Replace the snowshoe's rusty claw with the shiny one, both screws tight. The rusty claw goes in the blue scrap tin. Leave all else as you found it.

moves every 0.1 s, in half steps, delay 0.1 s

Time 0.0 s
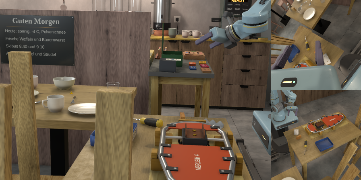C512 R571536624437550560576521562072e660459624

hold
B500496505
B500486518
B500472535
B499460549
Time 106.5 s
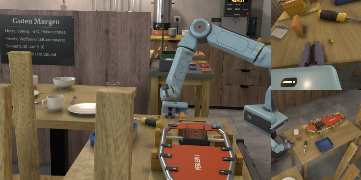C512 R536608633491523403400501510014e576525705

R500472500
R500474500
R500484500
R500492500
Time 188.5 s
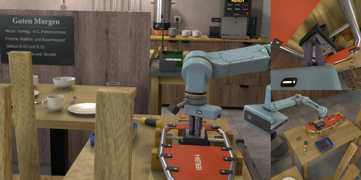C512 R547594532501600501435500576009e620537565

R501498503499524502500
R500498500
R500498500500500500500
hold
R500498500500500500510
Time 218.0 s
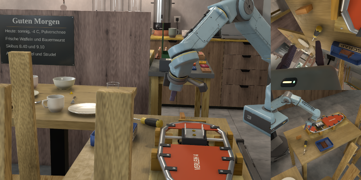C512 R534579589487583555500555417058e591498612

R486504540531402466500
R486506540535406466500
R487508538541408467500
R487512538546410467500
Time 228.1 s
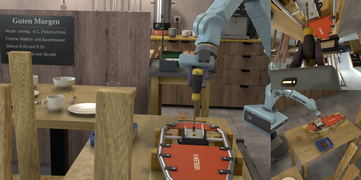C512 R553558540482585451595501468031e608479623

R494512499502538496500
R496512500501540498500
R496512498503540499500
R495512497504540497500
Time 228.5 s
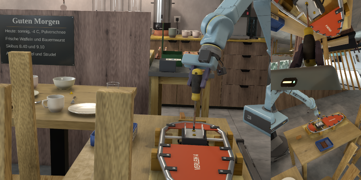C512 R552558539471585456584501446031e613478618

R494512499502536496500
R496512500502528496500
R496512500502520496500
R496512500502516496500
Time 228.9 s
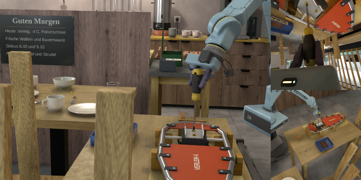C512 R551559538462585465569501427031e621479609

R499512502501516498500
R499512502501516498500
R499512502501516498500
R494512504500518496500
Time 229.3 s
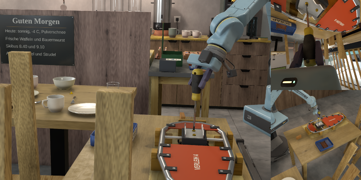C512 R551559538459585468563501422031e623479607

R494512504500518496500
R499514502501516498500
R500514500503516499500
R500500500500500500500
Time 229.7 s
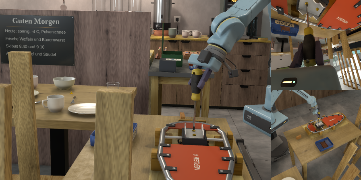C512 R550559539456585471555500417031e625480605

hold
hold
hold
hold
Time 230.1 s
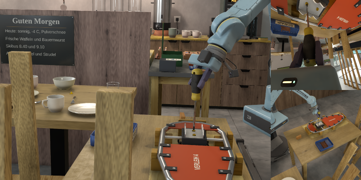C512 R550559539457585471555500417031e625480605

hold
R500490500500496500500
R500482500500490500500
R503478499500468500500
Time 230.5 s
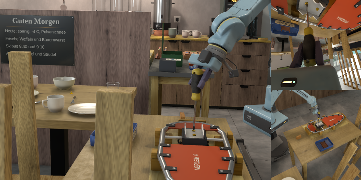C512 R550558538457585471556500417031e625479606

R505480494502444501500
R505484494502434501500
R507490490502430501500
R506494488502428501500
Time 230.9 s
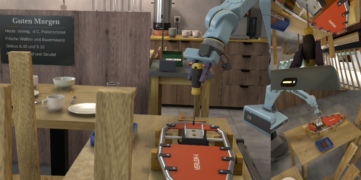C512 R552553537472586457585501448031e613478619

R503496486503426499500
R502498487503422499500
R502498492500422500500
R503498490500426500500
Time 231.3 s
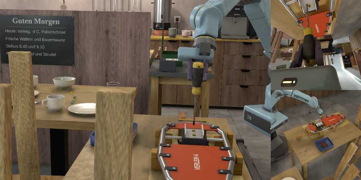C512 R552553535496586450600502494031e601484624

R500498491500438500500
R497500489501454498500
R499498493500468500500
R502500492502480501500
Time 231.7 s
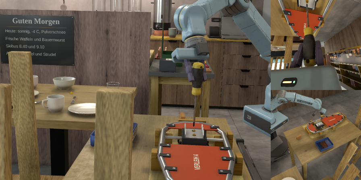C512 R552552533519586453592501539031e590494623

R501500498500492500500
R498500499500498500500
hold
R501500498
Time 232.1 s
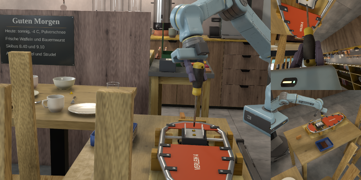C512 R552552532523586455588501548031e588496621

hold
hold
R503506508
R504514513
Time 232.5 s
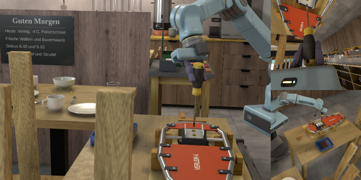C512 R552552532523587455588501548031e588496621

R503516508
R502516501
R501510498
hold
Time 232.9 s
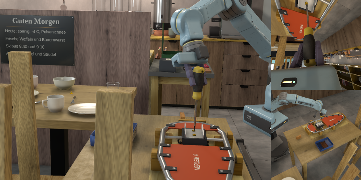C512 R553555534523587455588501548031e588496623

R501500498
hold
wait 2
R500502500
R499506497
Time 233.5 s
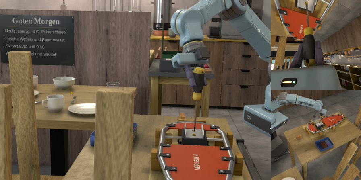C512 R553556533523587455588501548031e588496622

R500508496
R501510494
R503510495
R501510494
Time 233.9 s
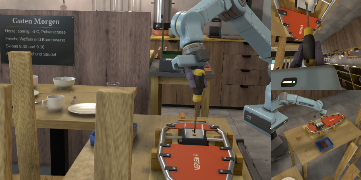C512 R553557532523587455588501548031e587497622

R502508496
R500500500
hold
hold
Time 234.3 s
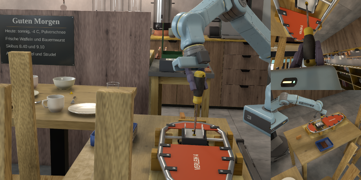C512 R553558532523587455588502548031e587497621

hold
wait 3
R501504503
R499508502501504498500
R500512500501516498500
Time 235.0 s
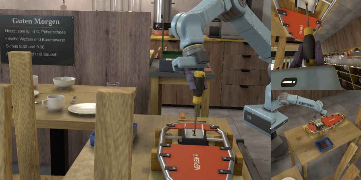C512 R553558532522586455588502548031e587497622

R499512497501530498500
R500512496503536499500
R498512495504538497500
R496514494504538497500
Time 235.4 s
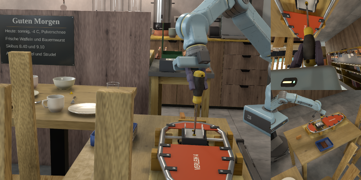C512 R553558531512586450596502527031e592492622

R496512495504538497500
R499512497503538499500
R497512496503538499500
R496512495504538497500
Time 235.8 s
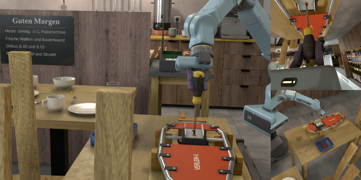C512 R553558530498586448600502499031e598487620

R496512495504538497500
R497512496503540499500
R494512495504540497500
R492512498502540496500
